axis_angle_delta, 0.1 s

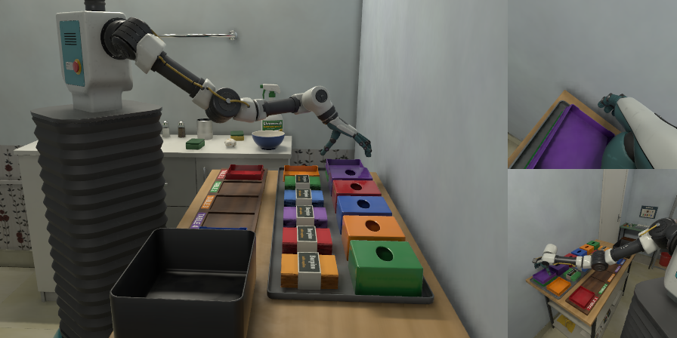R 561 -584 82, 0 0 -100, 66 -75 0, 96, tips 15 -28 114, 21 121 114, 4 122 115, -13 123 111, -29 118 92. Base. Camera -765 -1486 486, 67 68 -28, 71 -70 -1

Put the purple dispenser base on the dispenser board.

position: 0.0 0.0 -2.0; rotation: -0.71 -0.69 -0.14 0.1; thumb: 0.0 -0.1 0.0; index: 0.0 0.1 0.0; middle: 0.0 0.1 0.0; ring: 0.0 0.0 0.0; little: 0.0 0.1 -0.1
base: 0.0 0.0 0.0
